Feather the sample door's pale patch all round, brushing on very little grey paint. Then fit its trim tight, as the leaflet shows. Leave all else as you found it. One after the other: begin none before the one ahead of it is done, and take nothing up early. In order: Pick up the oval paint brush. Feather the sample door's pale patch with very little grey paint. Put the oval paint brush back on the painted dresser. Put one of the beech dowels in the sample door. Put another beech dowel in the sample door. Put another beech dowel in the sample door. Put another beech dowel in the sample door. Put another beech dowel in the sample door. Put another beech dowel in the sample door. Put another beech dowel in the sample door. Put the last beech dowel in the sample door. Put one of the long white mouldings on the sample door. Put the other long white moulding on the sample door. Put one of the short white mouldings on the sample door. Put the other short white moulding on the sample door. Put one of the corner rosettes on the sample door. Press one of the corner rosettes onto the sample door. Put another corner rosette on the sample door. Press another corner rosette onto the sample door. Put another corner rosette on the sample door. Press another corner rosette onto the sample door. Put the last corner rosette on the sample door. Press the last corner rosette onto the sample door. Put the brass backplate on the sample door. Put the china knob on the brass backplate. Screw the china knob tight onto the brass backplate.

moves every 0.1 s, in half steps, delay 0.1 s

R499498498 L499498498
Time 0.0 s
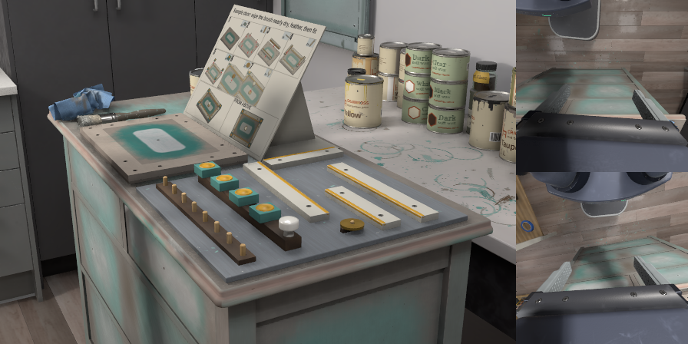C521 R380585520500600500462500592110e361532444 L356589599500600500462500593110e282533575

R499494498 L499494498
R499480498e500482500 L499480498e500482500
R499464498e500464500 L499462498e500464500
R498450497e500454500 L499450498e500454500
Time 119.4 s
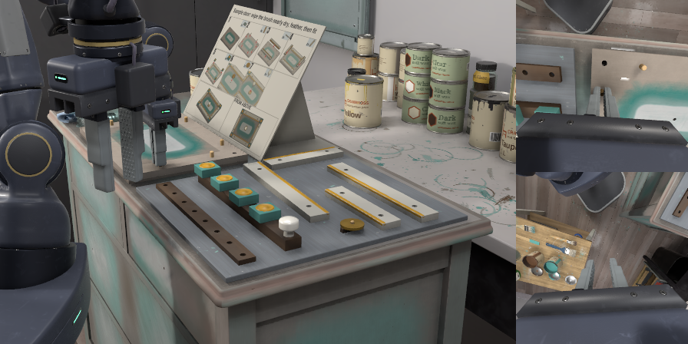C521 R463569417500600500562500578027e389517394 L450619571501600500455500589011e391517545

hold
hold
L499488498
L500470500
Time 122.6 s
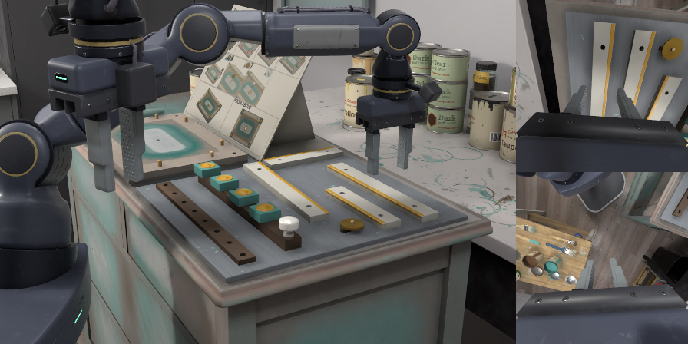C521 R463569417500600500562500578027e388517394 L554610535499600500411499455052e475551534

L498498501
hold
hold
L500518500499500498500
L503538500
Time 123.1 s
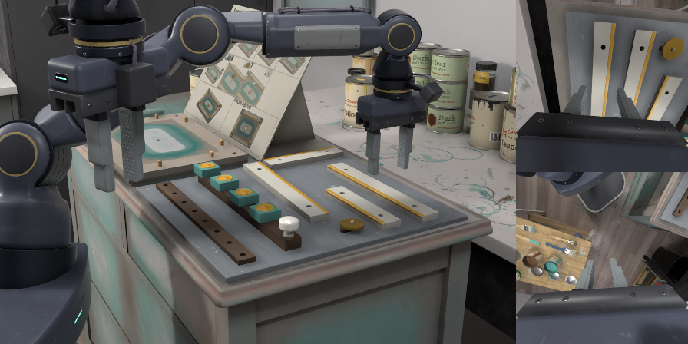C521 R463569417500600500562500578027e388517394 L554611535500600500411500455052e475551535

L503550500
L501548502
L500536500
L497522500
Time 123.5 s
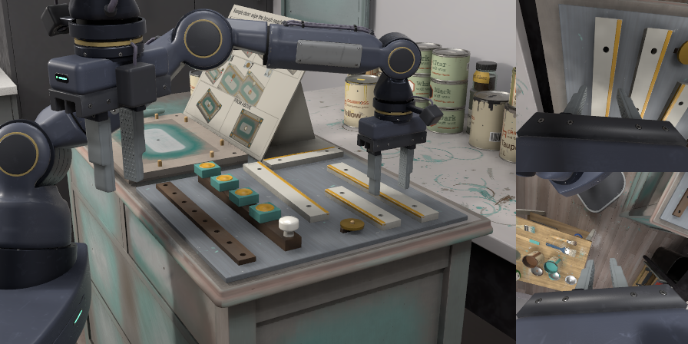C521 R463569417500600500562500578027e388517394 L555621535500600500411500455052e476554535

L497510500
hold
hold
L497498500502500499460
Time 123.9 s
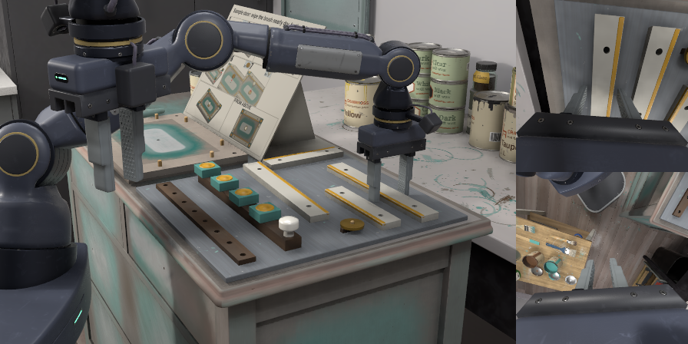C521 R463569417500600500562500578027e388517394 L555623535500600500411500455052e477554535

L497498500502500499460
L497496500500500500460
L499498498500500500460
L499498498499500498490
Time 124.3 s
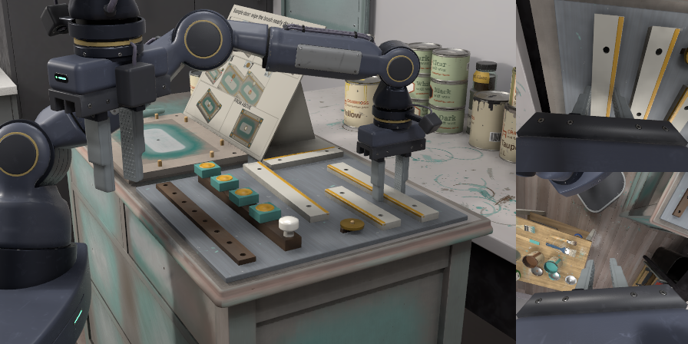C521 R463569417500600500562500578027e388517394 L555623535500600500411500455035e476554535

L497498500499500498490
L497496500500500500490
L498484501
L497464500
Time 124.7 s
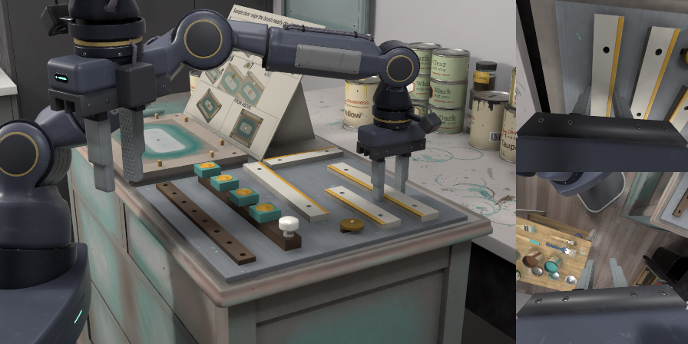C521 R463569417500600500562500578027e388517394 L555622535500600500411500455035e476553535

L490442503
L475430506
L444442518e448438527
L408466527
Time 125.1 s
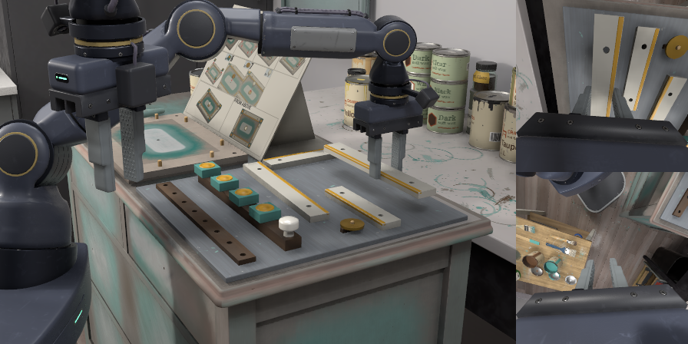C521 R463569416500600500562500578027e388517394 L550610537501600500411501455035e470545537

L390486532
L390496532
L390498532
L390498532
